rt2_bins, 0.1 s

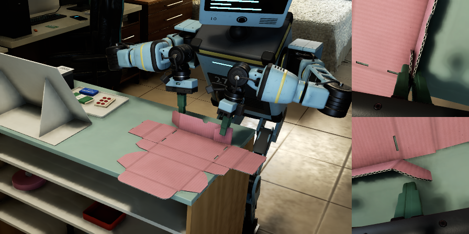R 434 -82 53, 11 13 -98, -2 -99 -14, 0. L 485 112 47, 11 -12 -99, -99 -1 -11, 7. Base. Camera 1686 597 726, -78 -44 -44, -50 86 3

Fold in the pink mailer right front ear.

0 135 121 126 128 128 128 255 128 128 128 128 128 128 255 128 128 128
